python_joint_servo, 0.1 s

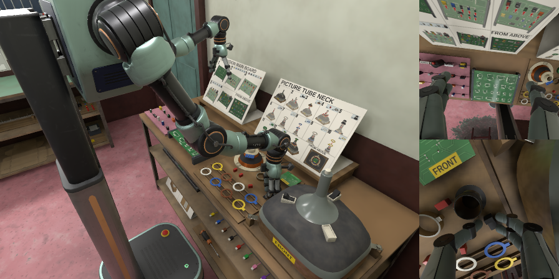R joints 20 6 53 2 -79 115, 471 -309 30, -12 -7 -99, -46 -88 12, 22, tips 0 -20 146, 12 19 147, -12 19 147. L joints 53 0 55 0 -108 90, 657 237 338, 0 0 -100, 0 -100 0, 126, tips 0 75 145, 12 -74 147, -12 -74 147. Torso joints 828. Base. Camera -100 -751 760, 46 69 -56, 81 -58 -4
right.servo_j([0.343, 0.105, 0.922, 0.029, -1.386, 2.010])
right.gripper.move(0.022)
right.move_thumb(0.000, -0.020, 0.146)
right.move_index(0.012, 0.019, 0.147)
right.move_middle(-0.012, 0.019, 0.147)
left.servo_j([0.923, -0.001, 0.957, -0.002, -1.879, 1.571])
left.gripper.move(0.126)
left.move_thumb(0.000, 0.075, 0.145)
left.move_index(0.012, -0.074, 0.147)
left.move_middle(-0.012, -0.074, 0.147)
torso.move(0.828)
base.move(0.000, 0.000, 0.000)

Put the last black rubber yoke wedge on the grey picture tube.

right.servo_j([0.341, 0.105, 0.921, 0.029, -1.380, 2.010])
right.move_middle(-0.012, 0.018, 0.146)
left.servo_j([0.922, -0.001, 0.959, -0.002, -1.880, 1.571])
